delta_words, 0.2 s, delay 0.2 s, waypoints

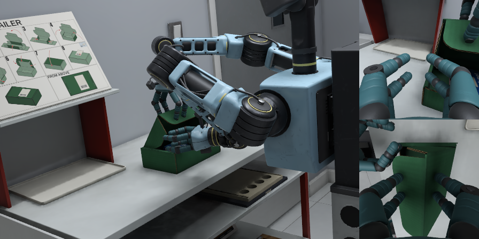R -67 383 1568, 1 100 -2, -77 2 64, 49, tips 19 -33 131, 19 32 131, -19 32 131, -19 -33 131. L -74 444 1471, -92 11 39, 39 -3 92, 25, tips 19 19 131, 19 -22 131, -19 -21 131, -19 19 131. Base. Camera 1412, -3 25 97, 99 11 0

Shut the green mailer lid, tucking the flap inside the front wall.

R left 2 down 1 away 2 tipaway 0 close 2t501501501i500501500m500500500r500500500 L left 75 down 6 near 16 tipnear 7 cw 7 tipright 26 open 4t500504500i500499500m500498500r500504500 B501500500
